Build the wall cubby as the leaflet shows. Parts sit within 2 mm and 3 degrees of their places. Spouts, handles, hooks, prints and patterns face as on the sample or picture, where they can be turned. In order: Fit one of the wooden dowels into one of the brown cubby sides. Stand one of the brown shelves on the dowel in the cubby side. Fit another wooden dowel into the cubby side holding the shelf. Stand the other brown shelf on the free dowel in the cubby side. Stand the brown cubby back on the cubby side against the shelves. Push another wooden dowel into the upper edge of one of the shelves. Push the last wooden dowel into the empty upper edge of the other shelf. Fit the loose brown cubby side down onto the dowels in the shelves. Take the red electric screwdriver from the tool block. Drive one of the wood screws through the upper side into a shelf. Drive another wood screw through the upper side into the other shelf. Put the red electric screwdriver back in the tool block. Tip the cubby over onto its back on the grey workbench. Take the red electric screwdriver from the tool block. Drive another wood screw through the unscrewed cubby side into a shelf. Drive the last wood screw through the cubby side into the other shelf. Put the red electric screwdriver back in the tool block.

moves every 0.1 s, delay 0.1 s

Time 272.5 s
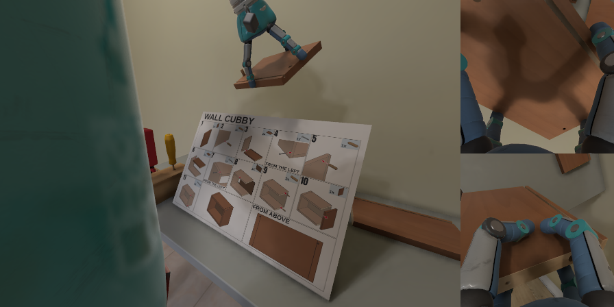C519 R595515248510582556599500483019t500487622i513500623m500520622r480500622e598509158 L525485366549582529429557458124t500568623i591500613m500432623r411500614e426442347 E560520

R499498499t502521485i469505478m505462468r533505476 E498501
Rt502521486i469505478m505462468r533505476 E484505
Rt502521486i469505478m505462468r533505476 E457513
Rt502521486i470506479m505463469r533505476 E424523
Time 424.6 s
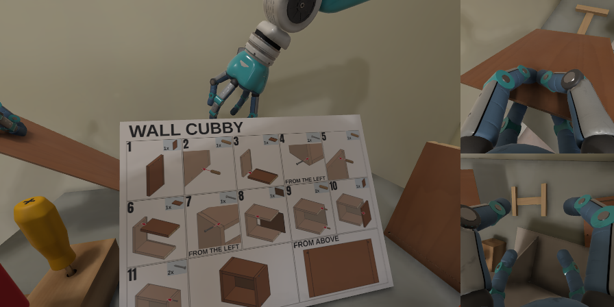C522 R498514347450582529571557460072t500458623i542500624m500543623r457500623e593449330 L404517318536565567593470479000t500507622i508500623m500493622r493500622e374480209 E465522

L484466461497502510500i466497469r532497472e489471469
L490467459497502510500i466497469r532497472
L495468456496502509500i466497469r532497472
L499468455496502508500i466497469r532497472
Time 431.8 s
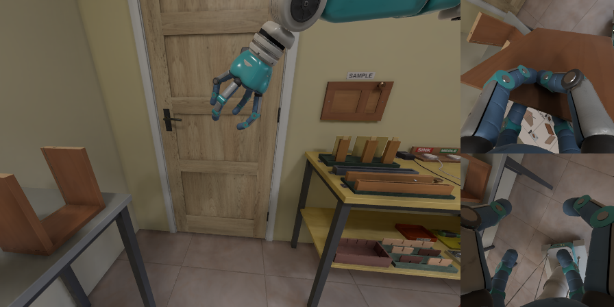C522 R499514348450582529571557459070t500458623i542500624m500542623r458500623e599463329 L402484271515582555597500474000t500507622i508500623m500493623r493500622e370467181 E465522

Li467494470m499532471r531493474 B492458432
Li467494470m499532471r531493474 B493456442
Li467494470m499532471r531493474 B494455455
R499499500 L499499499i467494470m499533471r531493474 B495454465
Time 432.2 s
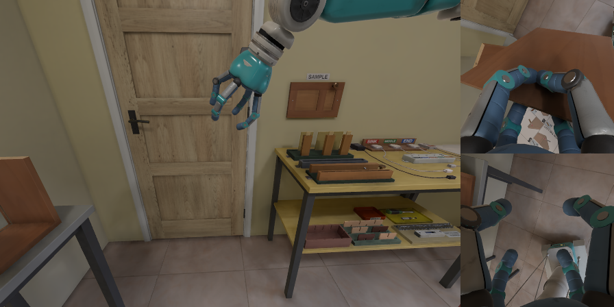C522 R499514348450582528571557459070t500458623i542500624m500542623r458500623e598463330 L402484271515582555597500474000t500507622i508500623m500493622r493500622e370467180 E465522

Li467494470m499533471r531493474 B497452474
R500499500 L500498499i467493471r531493474
R499499501 Li467493471m499532472r531493474 B502450505
R498499499500499500500 L499499498i467493471m499532472r531493474 B508450515
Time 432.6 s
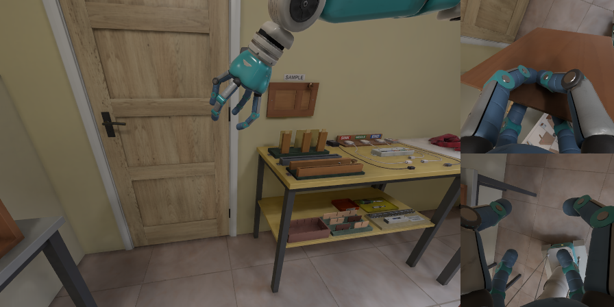C522 R498514348450582528571557459070t500458623i542500624m500542623r458500623e597463331 L402484270514582555597500475000t500507622i508500623m500493623r493500622e370466179 E465522

R499498499 Li467493471m499532472r531493474 B516450523
Li467493470m499533471r531493474 B524451528
R499500502 L499499502i467493470m499533471r531493474 B531452532
Li467493471m499532472r531493474 B539453538
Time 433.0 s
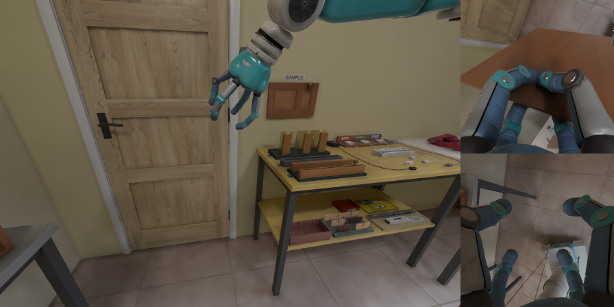C522 R498514348450582528571557459070t500458623i542500624m500542623r458500623e596463332 L402484270514582555597500474000t500506622i508500623m500493623r493500622e370466178 E465522

Li467493471m499532472r531493474 B546454541
Li467493471m499532472r531493474 B551456543
Li467493471m499533471r531493474 B556458545
R500499499 Li467493471m499533471r531493474 B561461547
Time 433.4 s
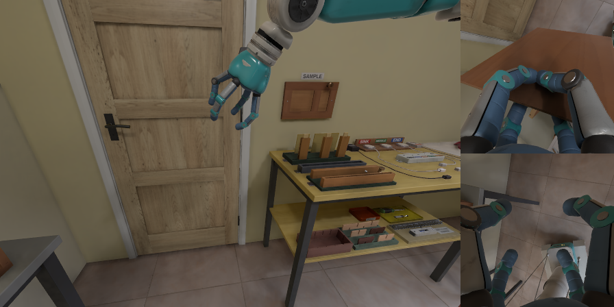C522 R498514348450582528571557459070t500458623i542500624m500542623r458500623e594463335 L402484270515582555597500474000t500507622i508500623m500493623r493500622e369466179 E465522

Li467493471m499532472r531493474 B565463548
R499499500 L499499499i467493471m499532472r531493474 B568465548
Lt500474477i467493471m499532472r531492475 B568467548
Li467493470m499533471r531492474 B569470548
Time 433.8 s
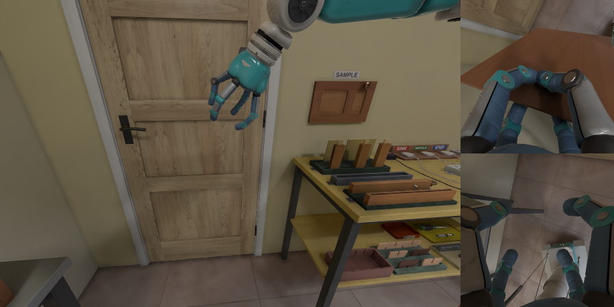C522 R498514348450582528571557459070t500458623i542500624m500542623r458500623e593464335 L402485270515582555597500475000t500507622i508500623m500493623r493500622e369466179 E465522

Li467493470m499532471r531492474 B569472547
Li467493471m499532472r531492474 B568474546
Li467493471m499532472r530492474 B564476546
Li467493471m499532472r530492474 B560478545
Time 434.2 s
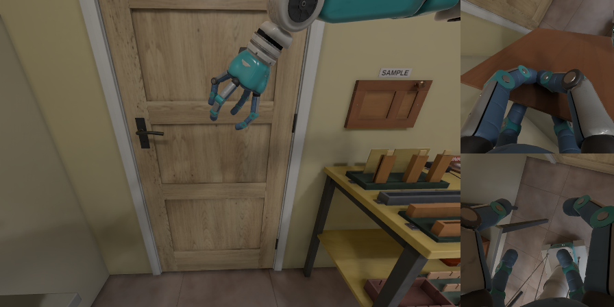C522 R498514348450582528571557459070t500458623i542500624m500542623r458500623e594463335 L402485270515582555597500474000t500506622i508500623m500493623r493500622e369466179 E465522

Li467493471m499532472r530492475 B556480544
Li467492471m499532472r530492475 B551482542
Li467492471m499532472r530492475 B545483540
Li467492471m499532472r530492475 B537484538
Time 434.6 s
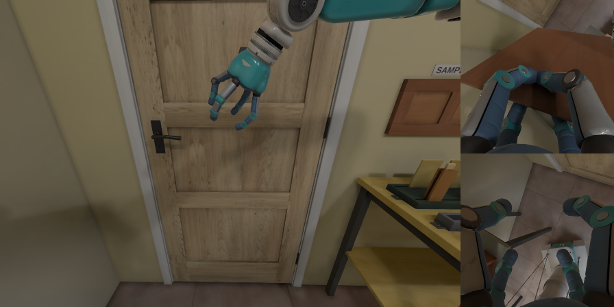C522 R498514348450582528571557459070t500458623i542500624m500542623r458500623e595463333 L402484270515582555597500474000t500506622i508500623m500493623r493500622e370466178 E465522

Li467492471m499532472r530492475 B530485536
R502497496 Li467492471m499532472r530492475 B522486534
Li467492471m499532472r530492475 B513486532
Li468492471m499532472r530492475
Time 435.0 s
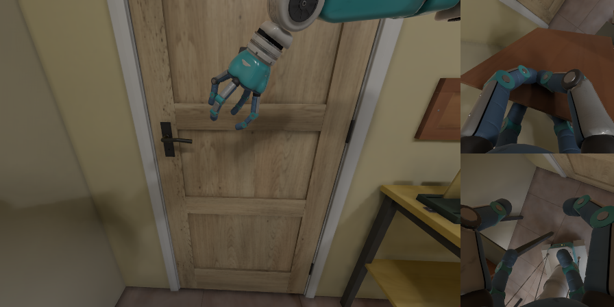C522 R498514347450582528571557459070t500458623i542500624m500542623r458500623e595463333 L402484270515582555597500474000t500506622i508500623m500493623r493500622e371466175 E465522

Li468492471m499532472r530492475
R502498498 Li468492471m499532472r530492475
Li468492471m499532472r530492475
Li468492471m499532472r530492475
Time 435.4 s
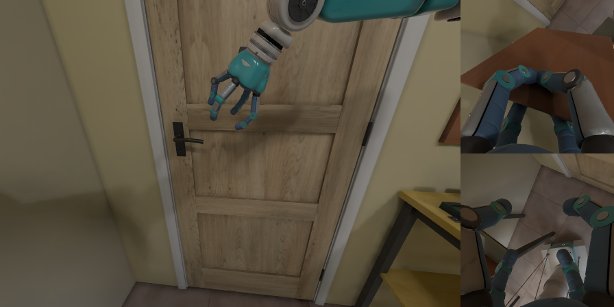C522 R498514348450582528571557459070t500458623i542500624m500542623r458500623e596464332 L402484270515582555597500474000t500506622i508500623m500493623r493500622e370466177 E465522

Li468492471m499532472r530492475
L500498499i468492471m499532472r530491475
Li468492471m499532472r530491475
Li468492471m499532472r530491475
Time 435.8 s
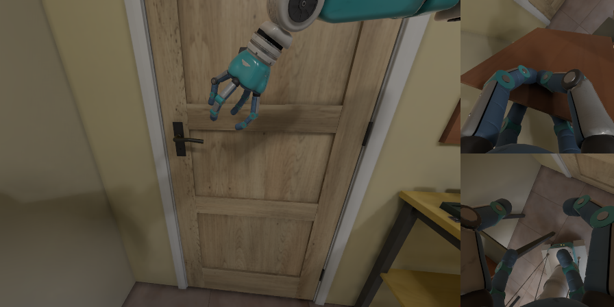C522 R498514348450582528571557459070t500458623i542500624m500542623r458500623e596464332 L402484270515582555597500474000t500506622i508500623m500493623r493500622e370466177 E465522

Li468492471m499532472r530491475
Li468492471m499532472r530491475 B500500500 E502501
Li468492471m499532472r530491475 E515504
Li468492471m499532472r530491475 E539510
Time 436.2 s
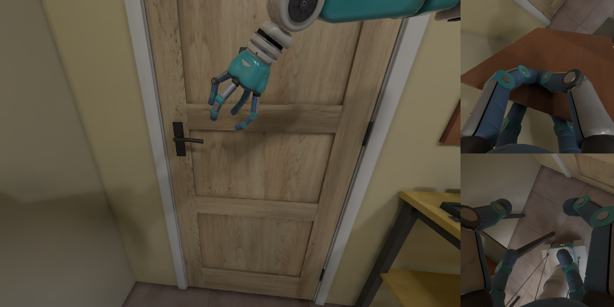C522 R499514348450582528571557459070t500458623i542500624m500542623r458500623e597463331 L402484271515582555597500474000t500506622i508500623m500493623r493500622e370466178 E465522

Li468492471m499532472r530491475 E570518
Li468492471m499532472r530491475 E600527
Lt500475477i468491471m499532472r530491474 E626534
Li468491471m499532472r530491474 E645539
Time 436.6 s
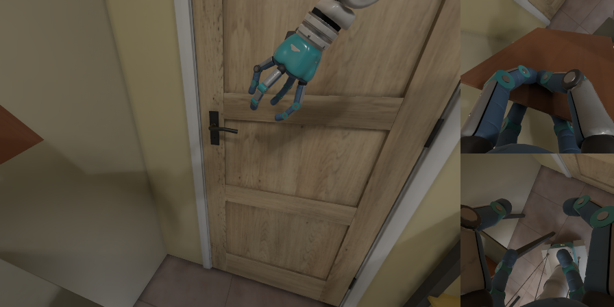C527 R535513343461582542555557439070t500458623i542500624m500542623r458500623e623462297 L419483299531582548584500446000t500506622i508500623m500493623r493500622e361465220 E483527

Li468491471m499532472r530491475 E657542
Li468491471m499532472r530491475 E661543
Lt500475478i468491471m499532472r530491475 E656541
Li468491471m499532472r530491475 E643538
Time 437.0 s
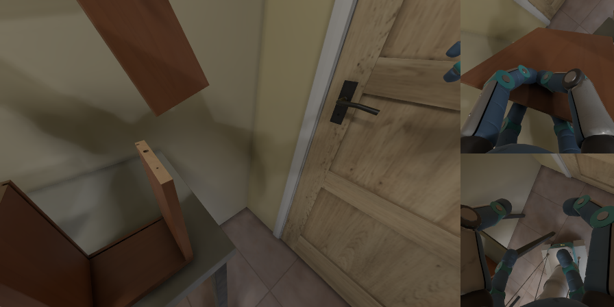C537 R597509297496582557505557418070t500458623i542500624m500542623r458500623e638458206 L480479335554582518532500405000t500507621i508500623m500493622r493500622e385461310 E521537

E622533
E595526
E563517
Lr529500475
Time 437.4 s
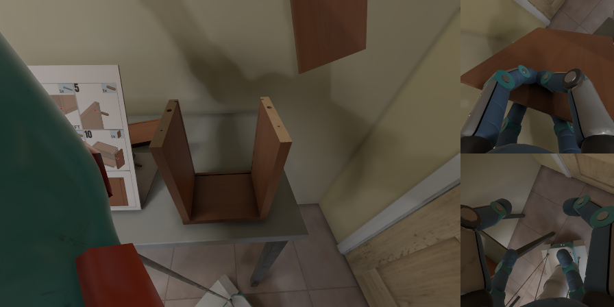C545 R617506238526582551462557427070t500458623i542500624m500542623r458500623e605456139 L537476331556582487478500402000t500507621i508500623m500493622r493500622e443458359 E553546

hold
Lt500476478m500531472
hold
hold
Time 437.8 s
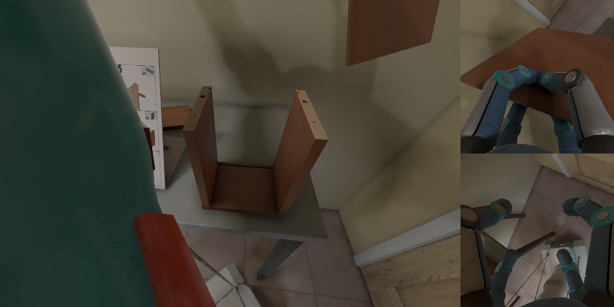C546 R618506232529582549458557429070t500458623i542500624m500542623r458500623e601455134 L541476330555582485473500404000t500507621i508500623m500493622r493500622e449458362 E555546

hold
hold
E501492
E503472
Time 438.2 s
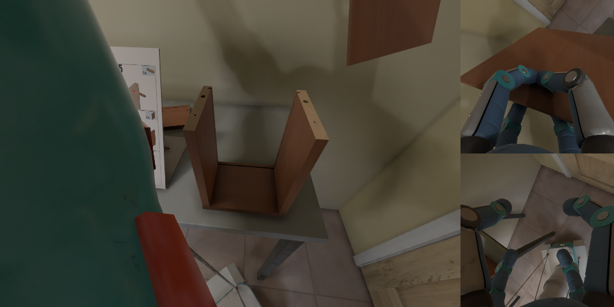C546 R618506232529582549458557429070t500458623i542500624m500542623r458500623e600455134 L541476330555582485473500404000t500507621i508500623m500493622r493500622e449458362 E555546

E506451
E508443
E506455
hold
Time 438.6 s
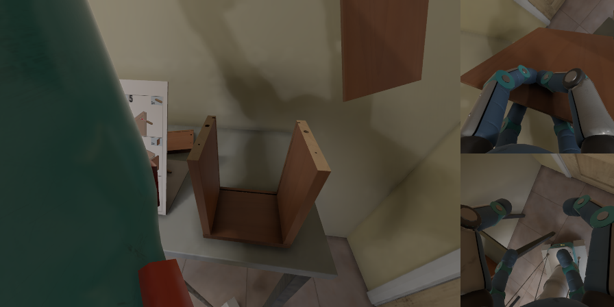C534 R617510227530582549456557431070t500458623i542500624m500542623r458500623e598459130 L544480327555582483471500404000t500507621i508500623m500493622r493500622e453462362 E557534

Lr528500475
hold
Lt500477478
Lr529500475
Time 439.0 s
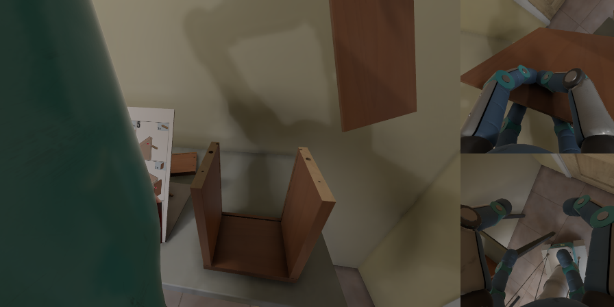C532 R617511227530582549456557431070t500458623i542500624m500542623r458500623e597460129 L544481326555582483470500405000t500507621i508500623m500493622r493500622e453463362 E557532

Lr529500474
Lr530500474
L498498499502504500500t500476479
L497498499504508501500r530500475
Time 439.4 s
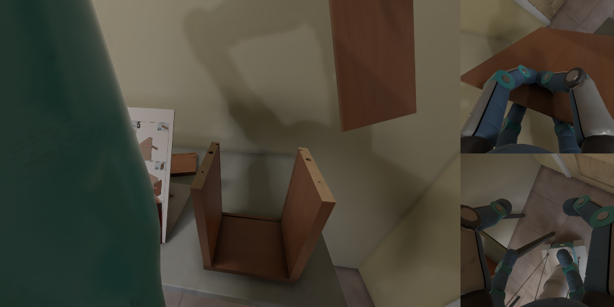C532 R617511227530582549456557431070t500458623i542500624m500542623r458500623e597460129 L544481326554582483469500405000t500507620i508500622m500493622r493500622e453463362 E557532

L496498499506512501500
L495499498507516501500
L495499498508517501500
L495498498508517501500t500475480i468490471m499532473r531491475
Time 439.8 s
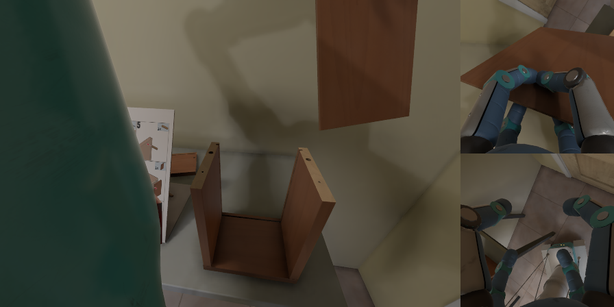C532 R617511227530582549456557431070t500458623i542500624m500542623r458500623e597460129 L543481326549585480451508413000t500507620i508500622m500493622r493500622e455463362 E557532

L495498498508517501500i468490471m499532473r530491475
L494498498508517502500i468490471m499532473r531492474
L494498498508517502500i468490471m499532472r531492473
L495498498508517501500i468490471m499532472r531491474
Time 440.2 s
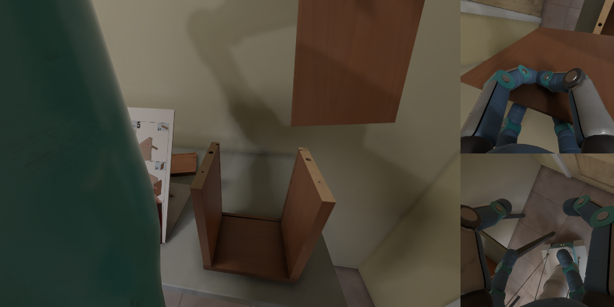C532 R617511227530582549456557431070t500458623i542500624m500542623r458500623e597460129 L540481325541589479428517433000t500507621i508500623m500493622r493500622e457463362 E557532

L495498498508518501500i468490471m499532472r531491474
L494498498508518501500i468490471m499532472r531491474
L494498498508517501500i468490471m499532473r531491474
L495498498507517501500i468490471m499532473r531492474
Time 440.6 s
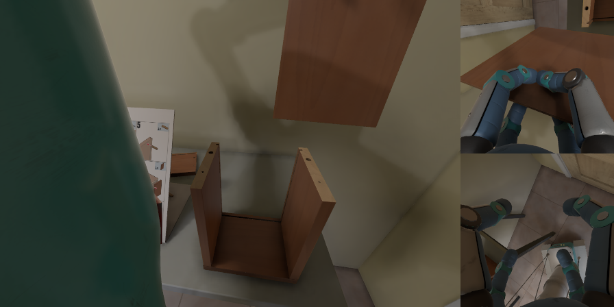C532 R617511227530582549456557431070t500458623i542500624m500542623r458500623e597460129 L538481325534592479413523457000t500507621i508500623m500493622r493500622e460463362 E557532

L495498497506518502500i468490471m499532473r531491474
L495498497506518502500i468490471m499532472r531492473
L495499498506518501500i468490471m499532472r531492473
L494499498506518501500i468490471m498532472r531492473
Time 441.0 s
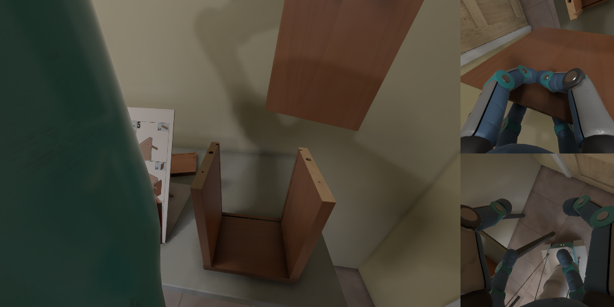C532 R617511227530582549456557431070t500458623i542500624m500542623r458500623e597460129 L536481324527594479405524481000t500507621i508500623m500493622r493500622e463463361 E557532

L494498498506518502500i468490471m498532473r531492474
L495498498505518502500i468490471m498532472r531492473
L495499498505518502500i468490471m498532472r531492473
L495498498505519501500i468490471m498532472r531492473e503495499
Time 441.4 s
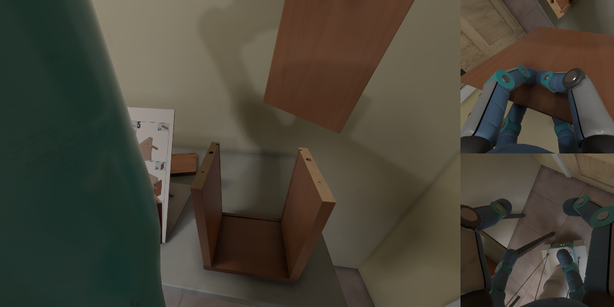C532 R617511227530582549456557431070t500458623i542500624m500542623r458500623e597460129 L534481323519596481403521513000t500507621i508500623m500493622r493500622e466463361 E557532

L495498497504519501500i468490471m498532472r531492473e499489499
L494498497504518502500i468490471m498532472r531492473e501492499
L494498498504518502500i468490471m498532472r531492473e503491498
L495499498504519502500i468490471m498532472r531492473e501489498
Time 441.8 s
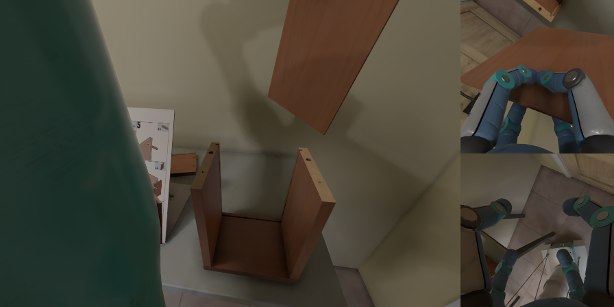C532 R617511227530582549456557431070t500458623i542500624m500542623r458500623e597460129 L532481322512598482409518538000t500507621i508500623m500493622r493500622e467459360 E557532

L495498498504519502500i468490471m498532472r531492473e500488498
L494498498503518502500i468490471m498532472r531492473e501490498
L496498498502512501500i468490471m498532472r531492473e501495499
Li468490471m498532472r531492473
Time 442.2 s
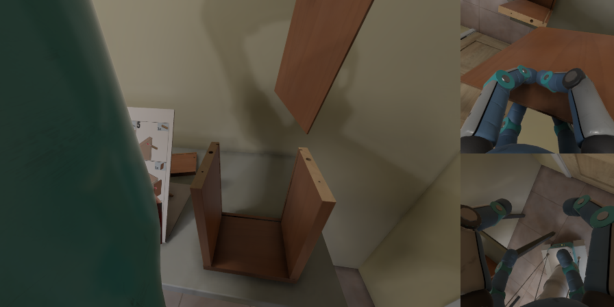C532 R618511227530582549456557431070t500458623i542500624m500542623r458500623e597460129 L530481322505599484422514561000t500507621i508500623m500493622r493500622e467455360 E557532

Li468490471m498532472r531492473
L499498500500500500500i468490471m498532472r531492473
Li468490471m498532472r531492473
Li468490471m498532472r531492473
L498499499501506501500i468490471m498532472r531492473
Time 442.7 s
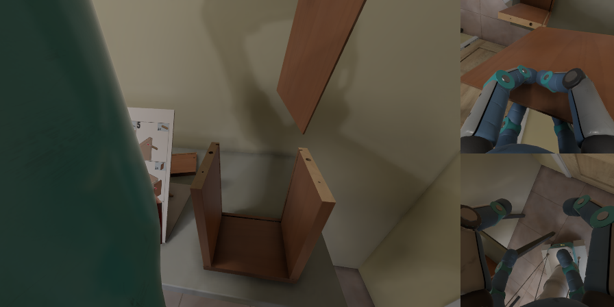C532 R617511227530582549456557431070t500458623i542500624m500542623r458500623e597460129 L530481322504599484424513563000t500507621i508500623m500493622r493500622e467455360 E557532

L496499498502514502500i468490471m498532472r531492473e502493498
L495498497502518502500i468490471m498532472r531492473e499489498
L494498498501519502500i468490471m498532472r531492473e500488497
L494498498501519503500i468490471m498532472r531492473e501489497
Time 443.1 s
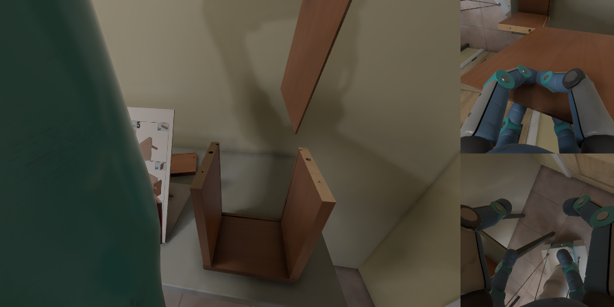C532 R617511227530582549456557431070t500458623i542500624m500542623r458500623e597460129 L528481321498599486441510580000t500507621i508500623m500493622r493500622e467452359 E557532

L495498498501519503500i468490471m498532472r531492473e502490497
L495498497501519503500i468490471m498532472r531492473e502490497
L494499497501519503500i468490471m498532472r531492473e501490497
L494499498500519503500i468490471m498532473r531492474e502494498
